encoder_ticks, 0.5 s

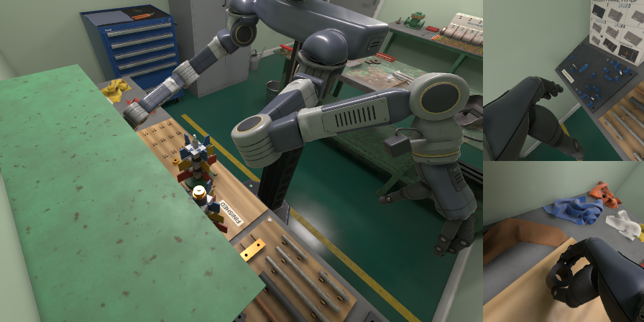R joints 20 52 -69 53 9 -68 100, 671 -202 82, 21 15 -97, 57 -82 0, 33, tips 15 21 124, 25 69 126, 7 70 125, -10 40 58, -21 41 53. L joints 28 86 57 105 -71 -93 -35, 180 620 423, 0 0 -100, 2 -100 0, 96, tips 15 12 123, 21 -106 124, 4 -106 125, -13 -107 122, -28 -104 102. Torso joints 731. Base. Camera 584 617 791, -38 -56 -74, -86 50 7
2271,2642,1261,2646,2156,1277,3190,33,15,21,124,25,69,126,7,70,125,-10,40,58,-21,41,53,2366,3031,2699,3243,1235,987,1653,96,15,12,123,21,-106,124,4,-106,125,-13,-107,122,-28,-104,102,731,0,0,2048

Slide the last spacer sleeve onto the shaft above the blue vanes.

2430,2653,1191,2996,2296,1240,2887,18,18,39,120,23,59,123,6,62,123,-10,41,57,-22,42,51,2366,3030,2699,3243,1235,988,1654,96,15,12,123,21,-106,124,4,-106,125,-13,-107,122,-28,-104,102,731,0,0,2048
